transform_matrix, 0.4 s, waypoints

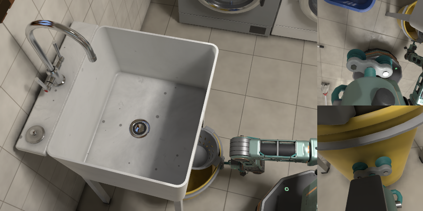R 500 -232 175, 99 11 -12, 11 -99 2, 40. L 544 226 763, 0 0 -100, 0 -100 0, 40. Camera 507 353 1989, 19 -41 -89, -96 -26 -8
right matrix: 0.115 0.112 0.987 0.500 0.033 -0.994 0.109 -0.232 0.993 0.020 -0.118 0.175; gripper: 0.040
left matrix: 1.000 0.000 0.000 0.544 0.000 -1.000 0.000 0.226 0.000 0.000 -1.000 0.763; gripper: 0.040

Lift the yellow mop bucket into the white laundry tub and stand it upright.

right matrix: 0.541 0.102 0.835 0.459 0.115 -0.992 0.046 -0.220 0.833 0.071 -0.548 0.221
